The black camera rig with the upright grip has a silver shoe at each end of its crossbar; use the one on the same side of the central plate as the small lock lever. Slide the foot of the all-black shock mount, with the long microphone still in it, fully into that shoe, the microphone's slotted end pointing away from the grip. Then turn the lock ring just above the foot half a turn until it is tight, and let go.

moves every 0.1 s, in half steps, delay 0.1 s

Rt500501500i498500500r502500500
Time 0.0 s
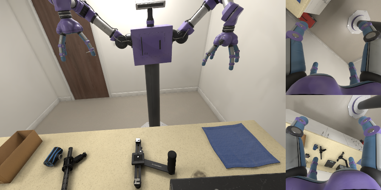C532 R397545448500600500594500467195t500390679i609500679m500609679r391500679 L621580461500600500400500492195t500610679i610500679m500390679r390500679

Rt500505501i492500502r508500502
Rt500526508i483500505r517500505
Rt500526507i483500504r517500504
Rt500527506i483500504r517500504
Rt500530501i483500503r517500503
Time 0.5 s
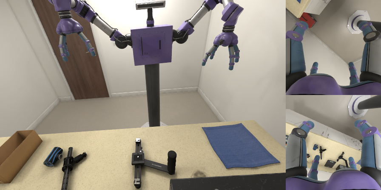C532 R397545448500600500594500467177t500412686i595500683m500609679r405500683 L621580461500600500400500492195t500610679i610500679m500390679r390500679

Rt500534497i483500502r517500502
Rt500534494i483500501r517500501
Rt500532490i483500500r517500500
Rt500531487i483500500r517500500
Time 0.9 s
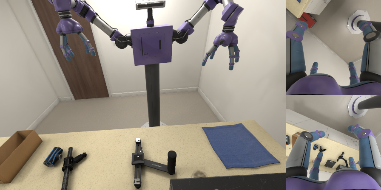C532 R397545448500600500594500467136t500453684i574500686m500609679r426500686 L621580461500600500400500492195t500610679i610500679m500390679r390500679

Rt500529484i483500499r517500499
Rt500523487i483500498r517500498
Rt500519489i483500497r517500497
Rt500516491i486500497r514500497 Lt500499500i499500500m500501500r501500500
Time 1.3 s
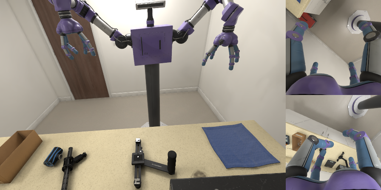C532 R397545448500600500594500467098t500492666i553500685m500609679r447500685 L621580461500600500400500492195t500610679i610500679m500390679r390500679

R498504493499500499500t500515490i490500497r510500497 L501500499t500488500i488500500m500512500r512500500
R495510485496498496500t500515489i493500497r507500497 L504500498499502501500i488500500m500512500r512500500
R490520469490496491500t500516481i495500497r505500497 L507500498496502504500t500490500i489500500m500511500r511500500
R488528454484494485500t500516480 L511500497493502507500t500494500i489500500m500511500r511500500
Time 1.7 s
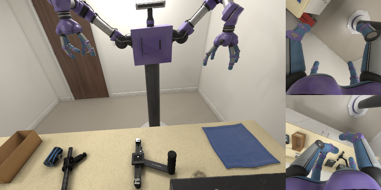C532 R397546446501600499595498468077t500513654i538500681m500609679r462500681 L621580461500600500400500493179t500600679i599500679m500401679r401500679

R485538437479494481500t500515480 L514500494492504509500t500495500i489500500m500511500r511500500
R481546423475496477500t500510485 L514504491491506510500t500495500i489500500m500511500r511500500
R480552419472498474500t500505490 L512506490489506509500t500493500i489500500m500511500r511500500
R480552419471500476500t500502494 L512506487489506509500t500492500i489500500m500511500r511500500
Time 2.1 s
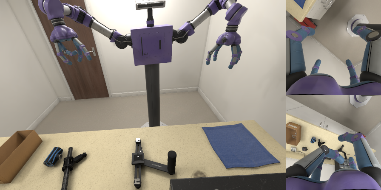C532 R394554433515598485594481473057t500532629i535500679m500609679r465500679 L623581460493600494400492496159t500592679i587500679m500413679r413500679

R478554420471502476500t500501496 L509506484489506509500t500492500i489500500m500511500r511500500
R480554422471504476500 L508510483488506510500t500491500i489500500m500511500r511500500
R477556424469508474500 L505510483488504510500t500491500i488500500m500512500r512500500
R476558426471510476500 L503512481489504509500t500491500i488500500m500512500r512500500
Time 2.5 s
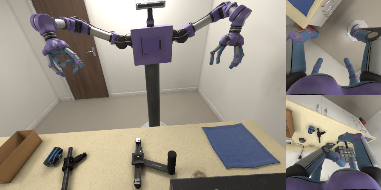C532 R390565416533588466588458478055t500534622i535500679m500609679r465500679 L625582456485598486401485502135t500581679i573500679m500427679r427500679

R472560428471512476500 L498512479488506508500t500491500i488500500m500512500r512500500
R469562430472516477500 L496512478488506508500t500489500i488500500m500512500r512500500
R469562436475518477500 L493512475488506508500t500488500i488500500m500512500r512500500
R466566439476520478500 L490512475488504508500t500488500i487500500m500513500r513500500
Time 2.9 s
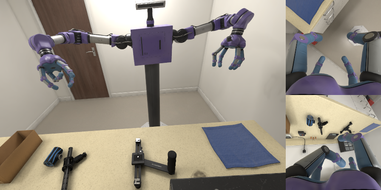C532 R385577400544572447577439482055t500535621i535500679m500609679r465500679 L625584451477595477403478507108t500569679i558500679m500442679r442500679

R464568445476522478500 L488510472489504509500t500488500i487500500m500513500r513500500
R464570451478524480500 L485510469486504509500t500487500i487500500m500513500r513500500
R464566453478524480500 L486508468488506508500t500487500i488500500m500512500r512500500
R473554456477522481500 L489502462486506509500t500487500i494500500m500506500r506500500
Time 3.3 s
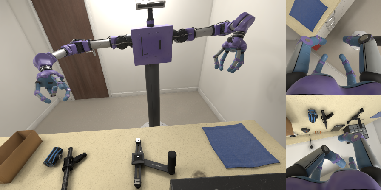C532 R378591388545555430563425482055t500535622i535500679m500609679r465500679 L622586445470591470405473513076t500552679i543500679m500457679r457500679

R486534457474520481500 L495498455488504510500t500487499i496500499m500504499r504500499
R495512458472518483500 L498494449488506510500t500494497i489500496m500511496r511500496
R503492459468516484500 L499492436485508513500t500497500i498500500m500502500r502500500
R505476459467516486500 L499492431485508513500t500494498i492500497m500508497r508500497
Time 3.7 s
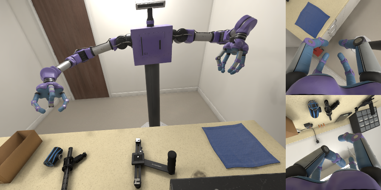C532 R374598379541535416550414488055t500535621i535500679m500609679r465500679 L621586438463585463407468519051t500537678i533500678m500467678r466500678

R504472460468518484500 L495494435486510512500t500486495i483500492m500517492r517500492
R503470462470520483500t500500501 L491496442488510510500t500499501i504500501m500496501r496500501
R500472465471524484500 L484498447489510509500t500505503
R497478468474526484500 L478498450489510509500
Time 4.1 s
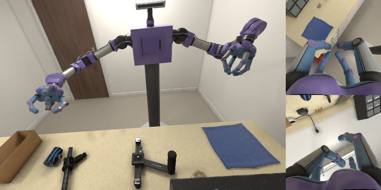C532 R374592370533511406539408503055t500535622i535500679m500609679r465500679 L620584424452577458412461529031t500528675i522500674m500478674r478500674

R494482468477526481500 L473498450490510507500
R493488469479528481500 L470498453490510507500
R495498470484528482500 L467496456492510506500
R499504477489526482500 L469496466495508506500
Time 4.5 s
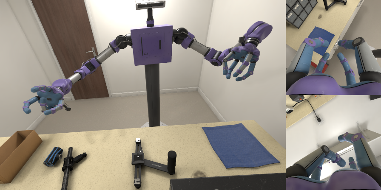C532 R372588364514492401528405512055t500535622i535500679m500609679r465500679 L614584414444571458418458539050t500535679i534500678m500466678r466500678

R499508480494524483500 L472498471496508504500
R502516480496524483500t500500499 L469498472494508503500
R509528476502526480500 L461494469494510503500
R517542472509528476500 L458494466494512503500
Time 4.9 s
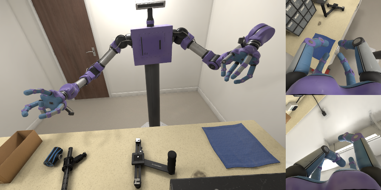C532 R371590359495486401518403513055t500535622i535500679m500609679r465500679 L607583407438567459422457546050t500535679i534500678m500466678r466500678

R524550474515526475500 L458492466494512503500
R526554475517524475500 L465492465496510504500
R520556475519522477500 L471488460496508504500
R509556476522522476500t500500501 L481486455496506504500
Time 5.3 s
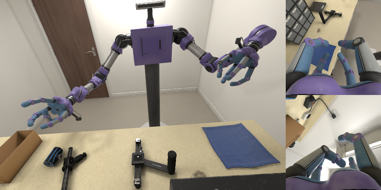C532 R374600354475498403502400502055t500535621i535500679m500609679r465500679 L598581400433564463428456554050t500535679i534500678m500466678r466500678

R496552478523522478500t500499500 L490482452497506503500
R491550481523522478500 L491480451499506501500
R492552482523524478500 L489480449497508500500
R498550485523522478500 L482480451497508500500
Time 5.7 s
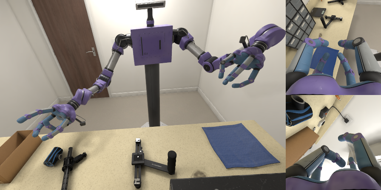C532 R374612349462518409485402487056t500534622i535500679m500609679r465500679 L595578390429562466432455559050t500535679i534500678m500466678r466500678

R508548486525520479500 L477478454500508500500
R519546488527520479500 L470478459499510499500
R532546492529518480500 L467476462499512499500
R544540494529516480500 L463476466500512497500
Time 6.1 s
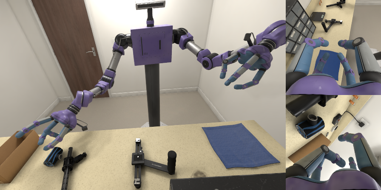C532 R375624346453540421467409474056t500534622i535500679m500609679r465500679 L590573380427561471437456564050t500535679i534500678m500466678r466500678

R552538496532514480500 L456476471500514497500
R564530499533512482500 L451476477500514497500
R574524503535510483500 L451478482500514494500
R582514505536506484500 L451476488500516494500
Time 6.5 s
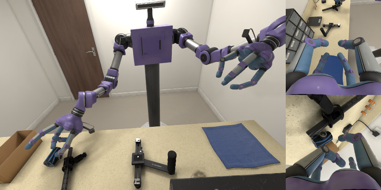C532 R386633346453562437452422459056t500534621i535500679m500609679r465500679 L581569374425562479444456571050t500535679i534500678m500466678r466500678

R590504509536504484500 L449478491500516494500
R590494512535502489500 L452480493500514494500
R583488514532500492500 L457482499500514494500
R566486512527500495500 L467484500501512496500
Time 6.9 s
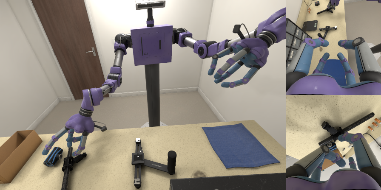C532 R404635349458580457444440444056t500534622i535500679m500609679r465500679 L570564372425565488451458577050t500535679i534500678m500466678r466500678

R544488508517500496500 L477490501500508497500
R526492505510500498500 L486494501
hold
hold
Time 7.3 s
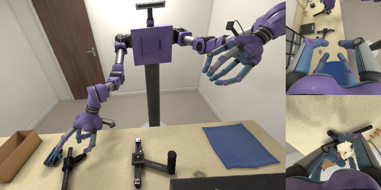C532 R415633351460586468443449436056t500534621i535500679m500609679r465500679 L565562372426567493456459580050t500535679i534500678m500466678r466500678

hold
hold
R494514495
R488528489
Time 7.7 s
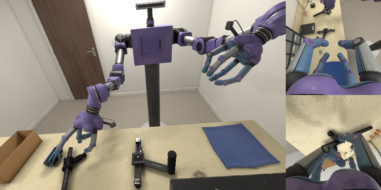C532 R415633351460586468442450436056t500534622i535500679m500609679r465500679 L565562372426567493455459580050t500535679i534500678m500466678r466500678

R481544482
R478554480500500500500
R478552482
R481540485
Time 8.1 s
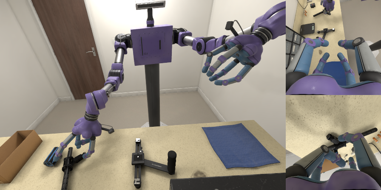C532 R412642348460586469442450435056t500534621i535500679m500609679r465500679 L565562372426567493455459580050t500535679i534500678m500466678r466500678

R487526491
R491514495
hold
R499502499
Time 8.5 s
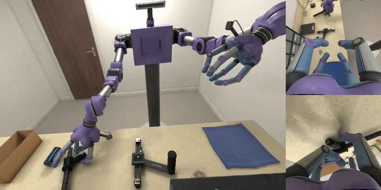C532 R409648346460586469442450435056t500534621i535500679m500609679r465500679 L565562372426567493455459580050t500535679i534500678m500466678r466500678

hold
hold
Ri493500501r507500501
hold
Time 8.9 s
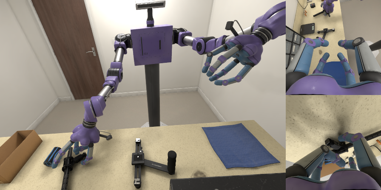C532 R409648346460586468442450436056t500534622i535500679m500609679r465500679 L565562372426567493455459580050t500535679i534500678m500466678r466500678

Ri493500501r507500501
Ri493500500r507500500
Ri493500500r507500500
Ri493500500r507500500
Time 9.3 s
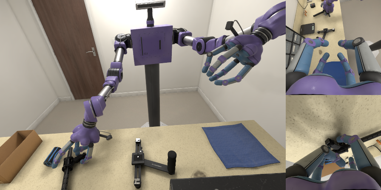C532 R409648346460586468442450436056t500534621i527500681m500609679r473500681 L565562372426567493455459580050t500535679i534500678m500466678r466500678

Ri492500499r508500499
Ri492500498r508500498
hold
Ri491500497r507500498
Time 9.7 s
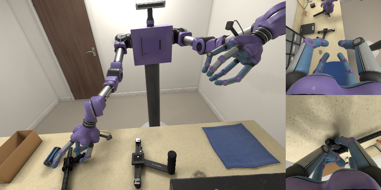C532 R409648346460586468442450436056t500534622i519500680m500609679r481500680 L565562372426567493455459580050t500535679i534500678m500466678r466500678

Ri489500496r510500496
Ri489500496r511500496
Ri487500494r513500494
R500494500i485500492r515500492
R500488500
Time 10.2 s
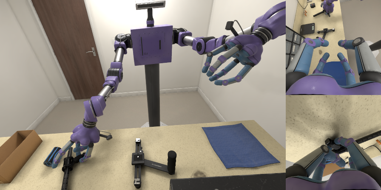C532 R409648346460586468442450436056t500534621i518500681m500609679r482500681 L565562372426567493455459580050t500535679i534500678m500466678r466500678

R500472500
R500460500
R500444500
R499434499
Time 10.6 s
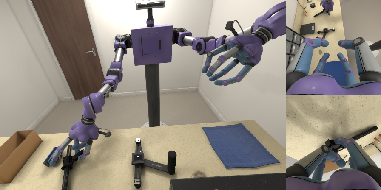C532 R409642346460586468442450436056t500534621i518499681m500609679r482499681 L565562372426567493456459580050t500535679i534500678m500466678r466500678

R500424500
R500422500501500501500
R501420499
R501420499
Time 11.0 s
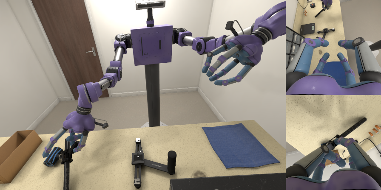C532 R409626346460586468443450435056t500534622i517500681m500609679r482498681 L565562372426567493456459580050t500535679i534500678m500466678r466500678

R501420499
R501424501501498501500
R506434500504492501500
R511444500507486501500
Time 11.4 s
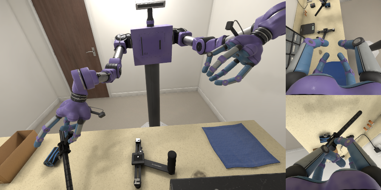C532 R409610346460586468444450434056t500534621i518499681m500609679r482499681 L565562372426567493455459580050t500535679i534500678m500466678r466500678

R517458499510480501500
R521468501513476504500
R524476498514472505500
R525478499514468505500
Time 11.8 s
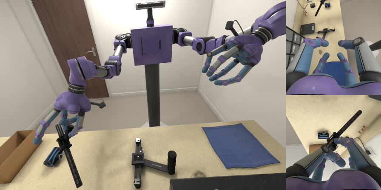C532 R413601346464588470456455422056t500534622i518499681m500609679r482499681 L565562372426567493455459580050t500535679i534500678m500466678r466500678

R524478500513468504500
R524478500513468504500
R525478499513468504500
R527478500513468504500
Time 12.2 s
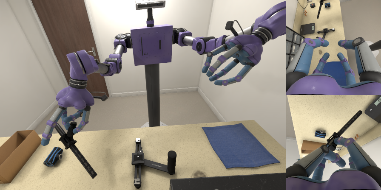C532 R418597345468590470478462410056t500534621i518499681m500609679r482499681 L565562372426567493455459580050t500535679i534500678m500466678r466500678

R526476502512468505500
R526478502512468505500
R524476500510468504500
R523476502511468502500
